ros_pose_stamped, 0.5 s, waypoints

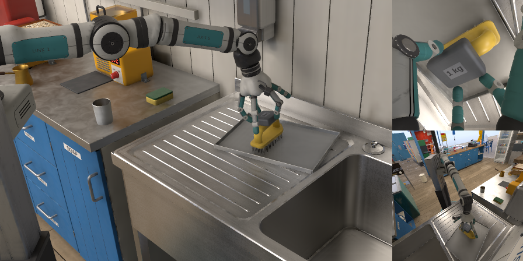R 383 -738 111, -1 -24 -97, 55 81 -20, 72, tips 0 -44 147, 107 -35 134, 25 36 147, -25 35 146, -107 -35 134. Camera -978 -632 836, 87 7 -49, 4 -100 -7
pose: {position: {x: 0.3833, y: -0.7384, z: 0.1114}, orientation: {x: 0.287, y: 0.950, z: -0.116, w: 0.030}}
gripper: {position: 0.0716}
thumb: {thumb_x: 0.0000, thumb_y: -0.0441, thumb_z: 0.1468}
index: {index_x: 0.1066, index_y: -0.0347, index_z: 0.1345}
middle: {middle_x: 0.0250, middle_y: 0.0359, middle_z: 0.1467}
ring: {ring_x: -0.0254, ring_y: 0.0354, ring_z: 0.1464}
little: {little_x: -0.1066, little_y: -0.0347, little_z: 0.1345}

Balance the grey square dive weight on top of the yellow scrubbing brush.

pose: {position: {x: 0.3834, y: -0.7383, z: 0.1314}, orientation: {x: 0.287, y: 0.951, z: -0.116, w: 0.030}}
gripper: {position: 0.0865}
thumb: {thumb_x: 0.0000, thumb_y: -0.0522, thumb_z: 0.1468}
index: {index_x: 0.1121, index_y: -0.0362, index_z: 0.1299}
middle: {middle_x: 0.0306, middle_y: 0.0428, middle_z: 0.1464}
ring: {ring_x: -0.0308, ring_y: 0.0427, ring_z: 0.1464}
little: {little_x: -0.1121, little_y: -0.0363, little_z: 0.1299}
